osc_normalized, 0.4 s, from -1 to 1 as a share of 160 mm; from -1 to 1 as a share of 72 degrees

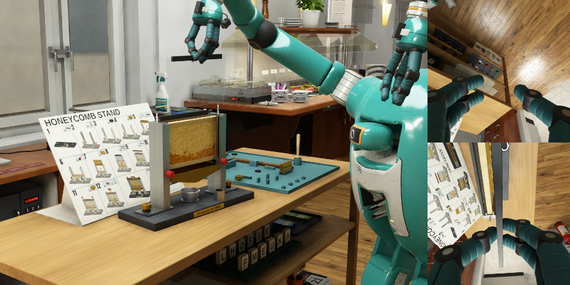R 566 -207 425, 33 10 -94, -38 93 -3, 1, tips 0 -8 145, 12 10 146, -12 10 146. L 376 324 365, 26 -10 -96, 44 90 3, 38, tips 0 28 146, 12 -27 146, -12 -27 147. Base. Camera 1136 1139 480, -41 -89 -19, -91 42 0

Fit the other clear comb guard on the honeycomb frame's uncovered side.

[0.047, -0.086, -0.087, -0.003, 0.010, 0.014, 1.00, 0.000, 0.000, 0.000, 0.000, 0.000, 0.000, 0.000, 0.000, 0.000, 0.000, 0.000, 0.000, 0.000, 0.000, 0.000, 0.40, 0.000, 0.000, 0.000, 0.000, 0.000, 0.000, 0.000, 0.000, 0.000, 0.000, 0.000, 0.000]
